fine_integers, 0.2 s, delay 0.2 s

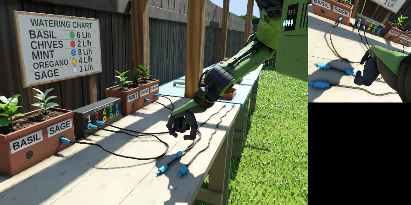R 268 -319 51, 7 19 -98, 73 -68 -7, 14, tips 17 27 106, 17 67 107, 6 43 74, -10 40 66. Base. Camera 344 396 370, 1 -96 -26, -100 -1 0
26802,-31867,5136,-27435,-11928,-2118,1384,1715,2652,10634,1723,6736,10739,625,4338,7420,-995,4034,6626,0,0,0

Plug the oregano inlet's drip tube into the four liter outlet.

26578,-31824,4956,-27346,-11950,-2049,1411,1698,2641,10670,1714,6713,10737,621,4349,7351,-998,4041,6602,-6,0,-2
